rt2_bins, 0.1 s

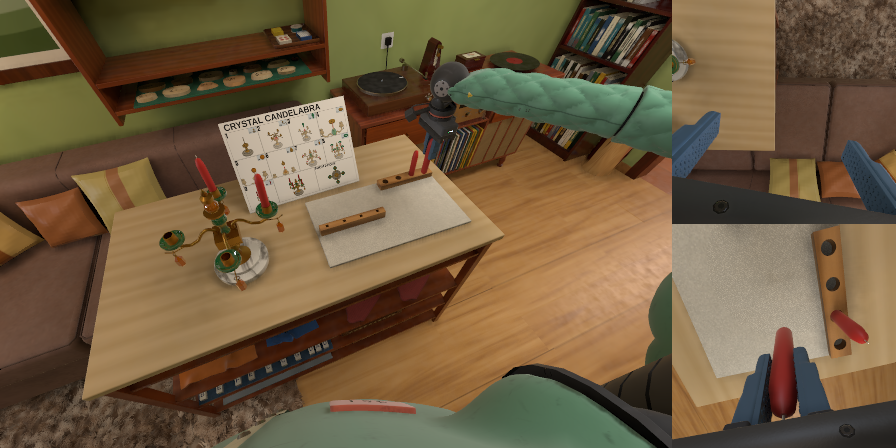R 773 -444 193, 1 0 -100, 98 18 1, 19. L 537 598 557, 0 0 -100, 0 100 0, 110. Base. Head -9 50. Camera 135 -69 707, 63 -7 -77, -16 -99 -4

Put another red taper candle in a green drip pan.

0 114 140 133 128 128 128 255 128 128 128 128 128 128 0 128 128 128 128 128
